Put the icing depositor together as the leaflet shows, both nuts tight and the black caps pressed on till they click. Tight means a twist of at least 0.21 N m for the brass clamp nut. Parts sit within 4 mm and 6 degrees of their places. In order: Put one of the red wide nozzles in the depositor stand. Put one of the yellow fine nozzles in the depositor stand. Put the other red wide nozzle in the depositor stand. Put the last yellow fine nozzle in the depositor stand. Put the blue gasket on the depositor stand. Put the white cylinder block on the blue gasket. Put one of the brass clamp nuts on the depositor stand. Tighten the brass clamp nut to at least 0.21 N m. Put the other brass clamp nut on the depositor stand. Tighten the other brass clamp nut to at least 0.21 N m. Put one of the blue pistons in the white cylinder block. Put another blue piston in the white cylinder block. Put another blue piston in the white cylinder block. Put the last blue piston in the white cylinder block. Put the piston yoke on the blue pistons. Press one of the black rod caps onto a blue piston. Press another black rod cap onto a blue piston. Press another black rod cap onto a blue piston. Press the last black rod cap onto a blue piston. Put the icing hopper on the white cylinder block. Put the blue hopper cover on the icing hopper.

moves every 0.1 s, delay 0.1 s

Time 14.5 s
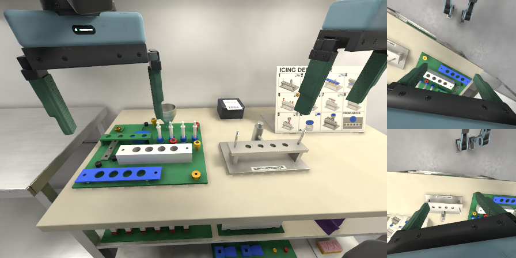C534 R555528308499600500406499466110e618491266 L473532299500600500406500466110e415502254 E480534

hold
R500497500 L500497500e500503503
R500490499e502495502 L500490499e500505508
R500482499501500500500e503488502 L500482499501500500500e502501509
R501477499e502482500 L500476499e504495507
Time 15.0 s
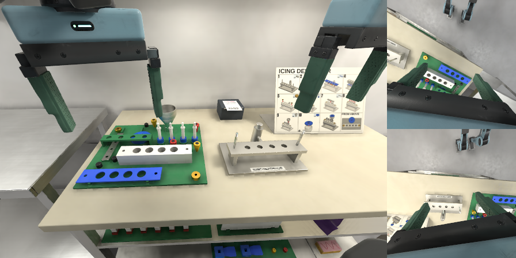C534 R555528308499600500406499466110e618493268 L473531299500600500406500466110e414505256 E480534

R501473498e500479498 L500473499e507491505
R500476499500500501500e500479498 L500476499500500501500e507488503
R500480499e501478497 L501480499e504485499
R500480500501500500500e500476497 L500480500e503480496
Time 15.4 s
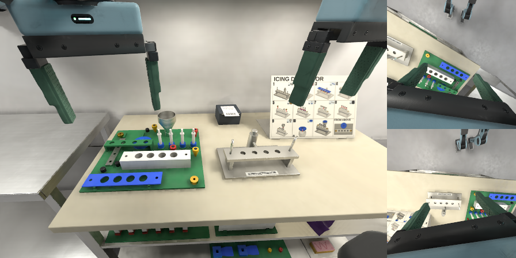C534 R554527311499600501406499466110e616494271 L471530302499600501406499466110e415512262 E480534

R500478500e499475496 L500479499e503478494
R500480500e499476496 L500480500e504480494
R500482501e498476497 L500483501e504482494
R499488502499500500500e498477498 L499489502e503485494
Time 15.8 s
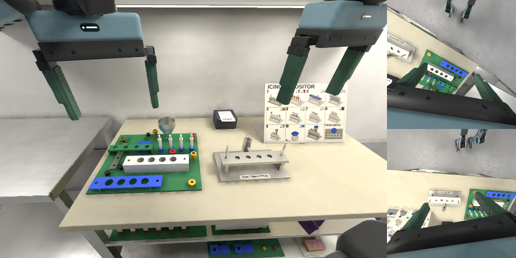C534 R552529317499600501406499466110e614495275 L469532308499600501406499466110e415514266 E480534

R498497503498500500500e498484501 L499498503499500499500e501492496
R499502503 L499503503
L499503502499500500500
R500500500500500500500
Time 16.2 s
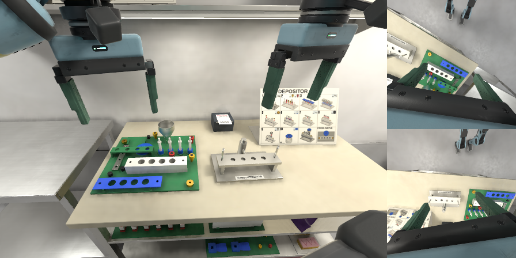C534 R549534323499600499406499466110e612494280 L467538314500600499406500466110e414516269 E480534

hold
hold
B501500497
B503499489
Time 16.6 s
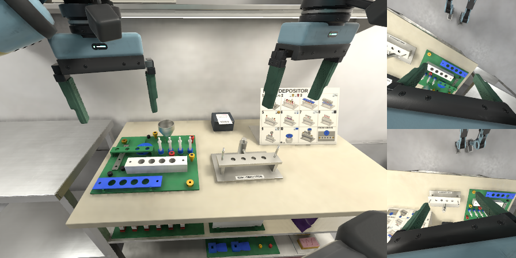C534 R549533323499600499406499466110e612494280 L467537314499600499406499466110e414516269 E480534

B505497478
B508495467
B510494457
B512493448
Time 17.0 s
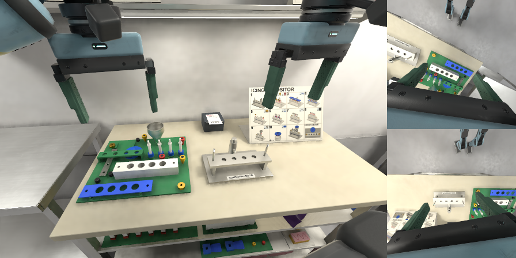C534 R549533323499600499406499466110e612494280 L467537314499600500406499466110e414516269 E480534

B514492441
B516491435
B517490429
B517490426
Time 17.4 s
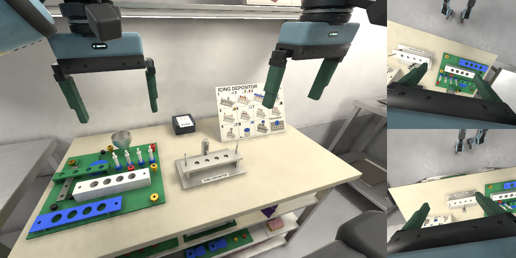C534 R549533323499600499406499466110e612494280 L467537314499600499406499466110e414516269 E480534

B518489423
B518489423
B518489423
B517490428
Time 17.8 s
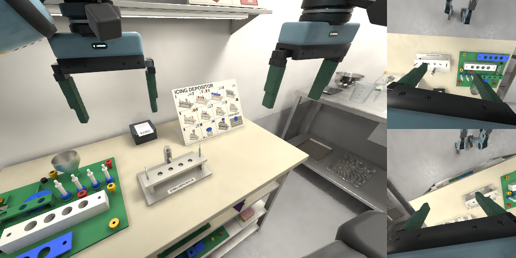C534 R549533323499600499406499466110e610494281 L467537314499600499406499466110e413516265 E480534

B516490432
R500499499 B515491436
B513493444
B511494452
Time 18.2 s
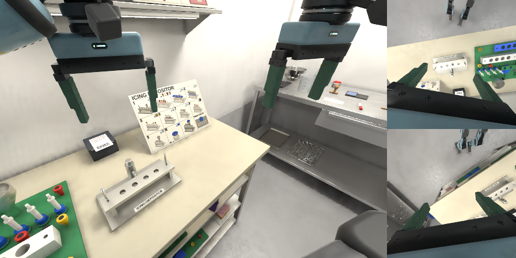C534 R549533323499600499406499466110e611494279 L467537314499600499406499466110e414516269 E480534

B509495462
B507496472
B504498483
B502499493
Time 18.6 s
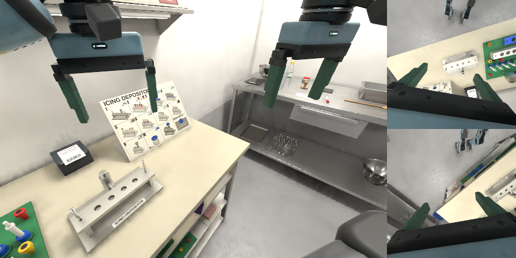C534 R549533323499600499406499466110e611494280 L467537314499600499406499466110e414516268 E480534

hold
hold
hold
hold
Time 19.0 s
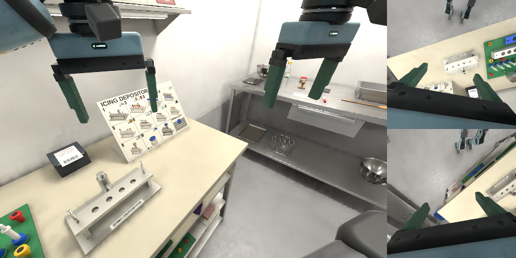C534 R549533323499600499406499466110e612494280 L467537314499600500406499466110e414516269 E480534

E502500
E516502
E542506
E575510
E606514
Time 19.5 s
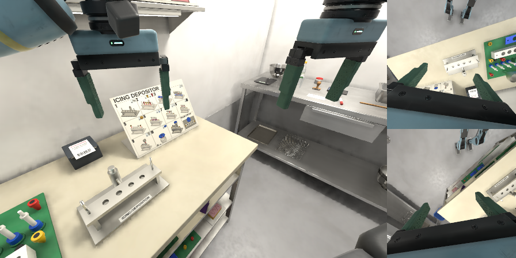C534 R559533317499600500403499476110e616494268 L476536317499600500403499476110e419516278 E486535

E630517
E643518
E645519
E634517
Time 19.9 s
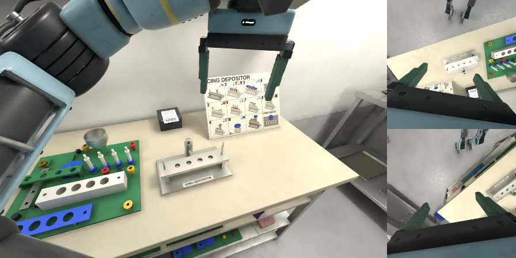C539 R598531273499600500405499531110e620492200 L528535316499600500405499531110e459514314 E518539

E613515
E583511
E548506
hold
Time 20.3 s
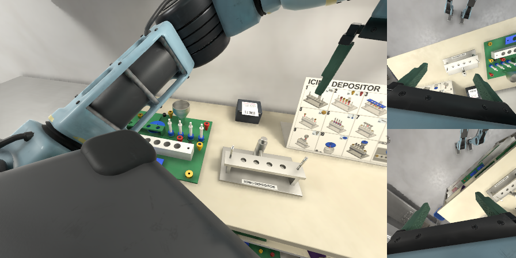C542 R608530221499600501432499573110e593491147 L567533293499600500432499573110e505512324 E547543

hold
hold
hold
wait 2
L497506508500500500497e493500507
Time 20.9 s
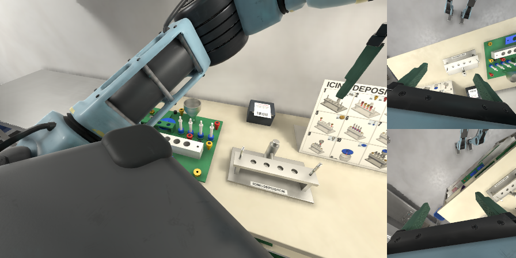C542 R608530219499600501433499575110e591491145 L569533291499600500433499575110e507512324 E548543

L493514517500500500490e484500515
L488520527e473496521
L486524533500499500496e469493521
L485527536e467496521
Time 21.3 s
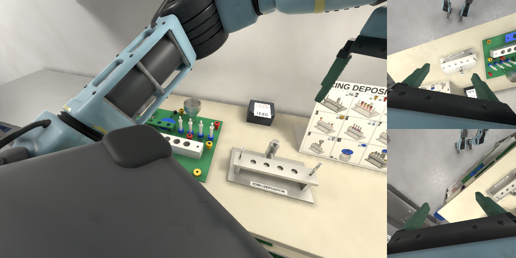C542 R608530218499600501433499575110e590491145 L565540300499600501433499574096e501512330 E548543

L484527536500499500494e470504521
L484529538e474514522
L485528538500499500494e475516520
L484530539
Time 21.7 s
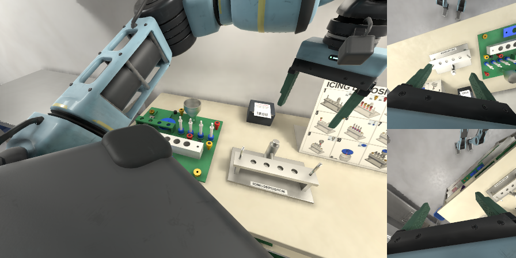C542 R608530218499600501433499575110e591491145 L558553317499600500432499574084e487513339 E548543

L484528538500500500494
L484529537500499500500
L484529538500499500494
L484529538
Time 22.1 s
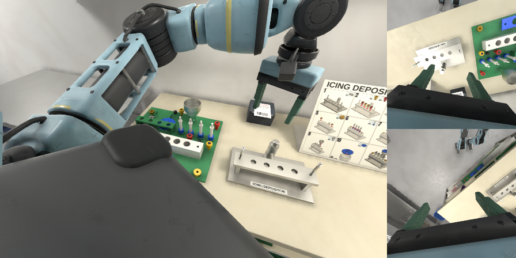C542 R608530219499600501433499575110e591491145 L551566334500600500431500573072e477522347 E548543

L484529538500499500495e478515509
L484529538e479515508
L484528538501499500494e481514506
L484529538
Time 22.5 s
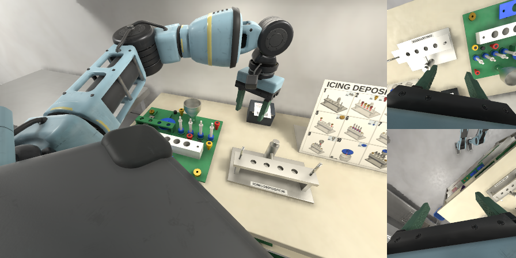C542 R608530218499600501433499575110e591491145 L543579351499600500431500572061e467529351 E548543

L484528538500499499494
L484531538
L485528538500499500494
L484528537
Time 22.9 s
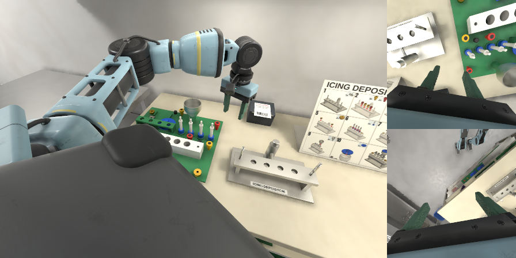C542 R608530219499600501433499575110e591491145 L537592368500600499430500571049e461537353 E548543

L484528537501500500495e494510502
L485526534e497509501
L487523531500499500500e498510500
L491517524
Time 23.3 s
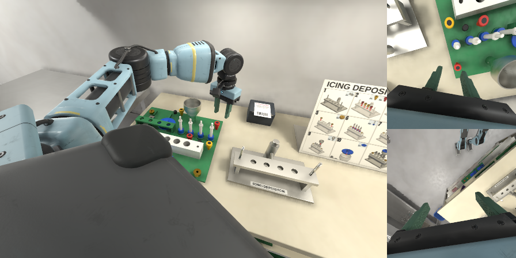C542 R608530219499600501433499575110e591491145 L529605385500600499429500571044e458543354 E548543

L493514516
L497505508
L499502502501500500503
L500500500
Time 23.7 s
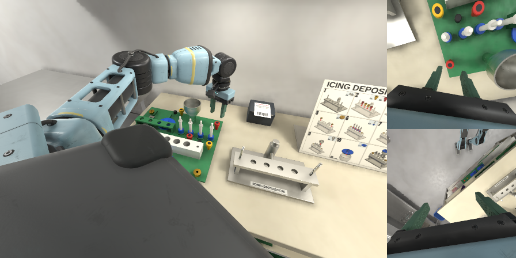C542 R608530218499600501433499575110e591491145 L527608389500600499429500571044e459545354 E548543

hold
L500500500500500500495
hold
hold
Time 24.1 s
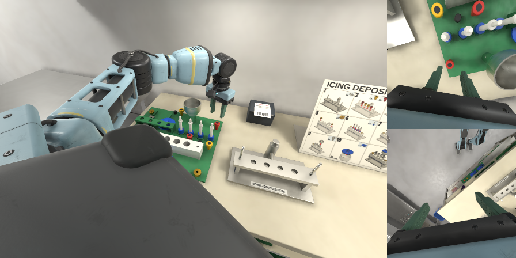C542 R608530218499600501433499575110e591491145 L527608390500600500429500571042e459545354 E548543

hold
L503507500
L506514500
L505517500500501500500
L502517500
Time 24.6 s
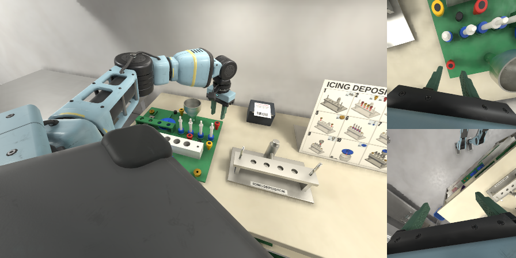C542 R608530218499600501433499575110e591491145 L528611390500600500429500571042e460546354 E548543

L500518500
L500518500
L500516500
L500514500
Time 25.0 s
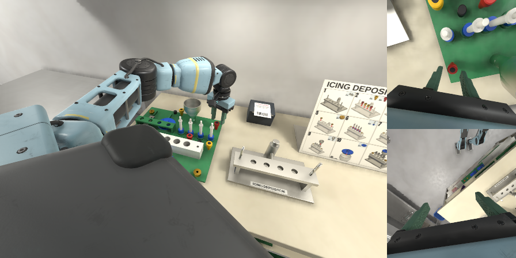C542 R608530218499600501433499575110e591491145 L529619390500600500430500571042e461550354 E548543

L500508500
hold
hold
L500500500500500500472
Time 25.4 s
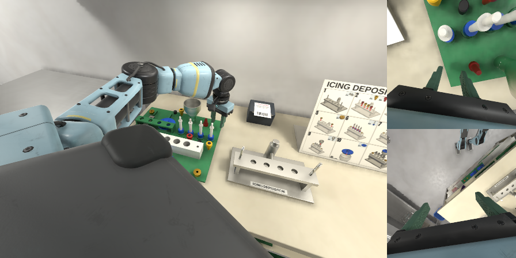C542 R608530218499600501433499575110e591491145 L529623389500600500430500571042e462552353 E548543

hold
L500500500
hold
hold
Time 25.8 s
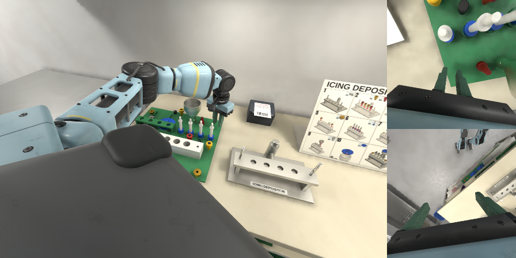C542 R608530218499600501433499575110e591491145 L529623389500600500430500571014e462552354 E548543

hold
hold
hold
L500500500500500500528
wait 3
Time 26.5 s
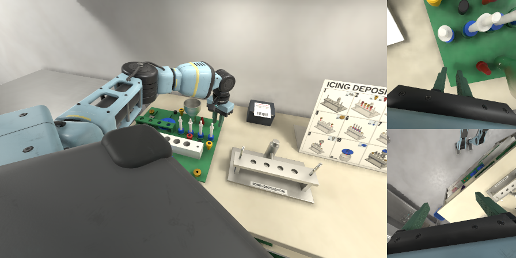C542 R608530218499600501433499575110e591491145 L529623389500600500430500571031e462552354 E548543

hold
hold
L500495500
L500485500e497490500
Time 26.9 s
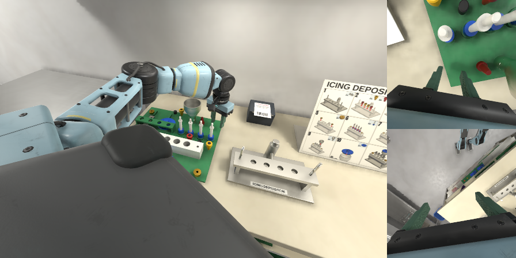C542 R608530218499600501433499575110e591491145 L529622389500600500430500571042e462552354 E548543

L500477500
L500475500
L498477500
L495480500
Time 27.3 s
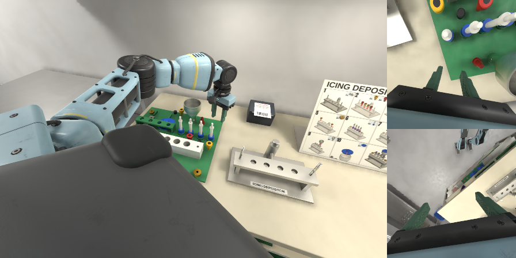C542 R608530218499600501433499575110e591491145 L528612390500600500430500571042e460547354 E548543

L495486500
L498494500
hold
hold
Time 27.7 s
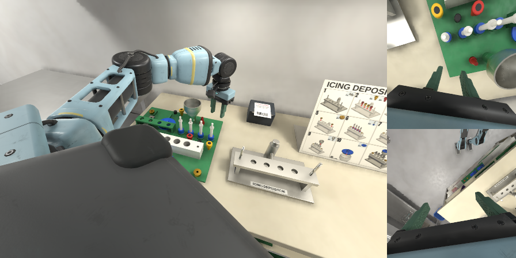C542 R608530218499600501433499575110e591491145 L527608390500600500430500571042e459545354 E548543

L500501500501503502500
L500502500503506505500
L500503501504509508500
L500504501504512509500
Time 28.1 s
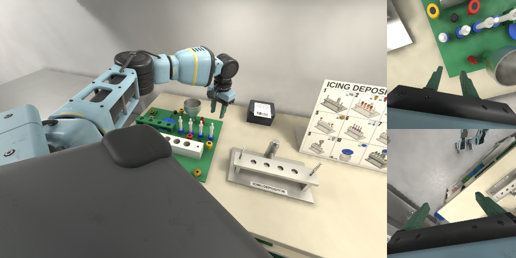C542 R608530218499600501433499575110e591491145 L527609390495600503435494575042e460545354 E548543

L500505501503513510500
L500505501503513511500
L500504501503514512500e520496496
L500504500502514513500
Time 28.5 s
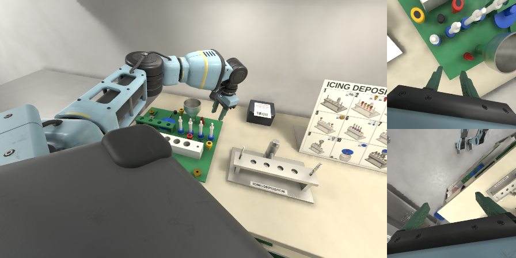C542 R608530219499600501433499575110e591491145 L527611390480598510453481586042e467545353 E548543

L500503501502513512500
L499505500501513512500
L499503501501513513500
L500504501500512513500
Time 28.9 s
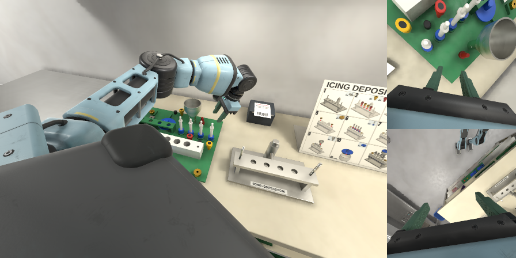C542 R608530219499600501433499575110e591491145 L527613391465592518476473593042e475545351 E548543

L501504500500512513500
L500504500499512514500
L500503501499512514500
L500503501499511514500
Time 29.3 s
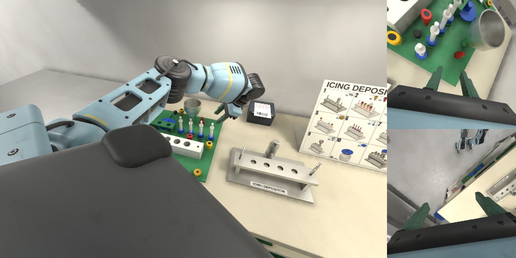C542 R608530219499600501433499575110e591491145 L527615391450583525500471596042e484547348 E548543

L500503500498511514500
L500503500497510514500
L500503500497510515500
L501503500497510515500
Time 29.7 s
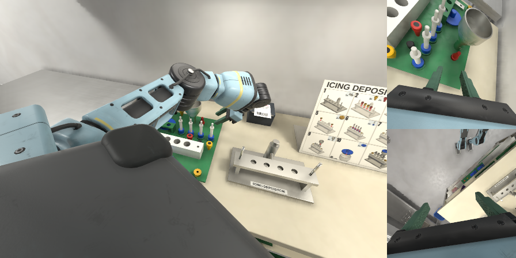C542 R608530219499600501433499575110e591491145 L527616391438572531522477595042e493551344 E548543

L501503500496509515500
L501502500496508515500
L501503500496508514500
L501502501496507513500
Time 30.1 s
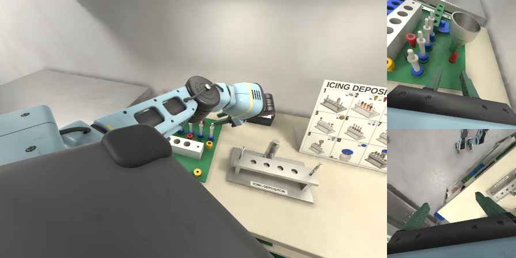C542 R608530219499600501433499575110e591491145 L527617391428559537539490592042e502556338 E548543

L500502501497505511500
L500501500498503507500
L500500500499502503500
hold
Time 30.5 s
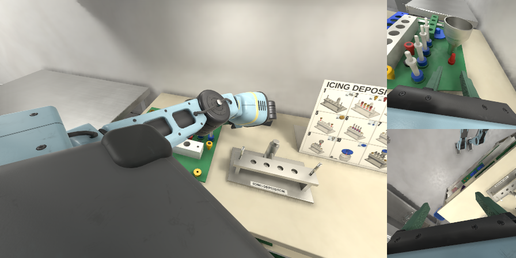C542 R608530219499600501433499575110e591491145 L528617391423550539545500589042e508563332 E548543

hold
hold
L493505504
L486509508
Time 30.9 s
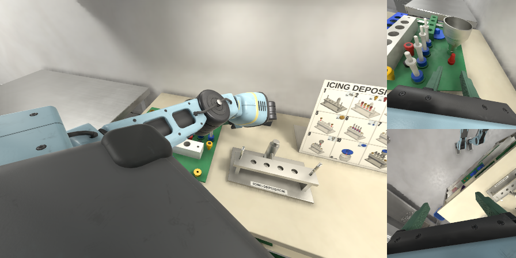C542 R608530219499600501433499575110e591491145 L527618391423550540546500589042e508563332 E548543

L483510509
L484510508e487496512
L484510508e488497510
L484510508
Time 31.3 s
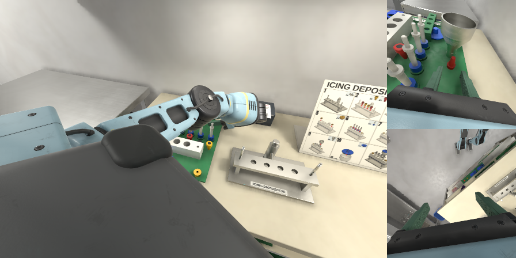C542 R608530218499600500433499575110e591491145 L519623395423550540546500589042e501562337 E548543

L484509509
L484512508500501500500
L485510508
L487508507
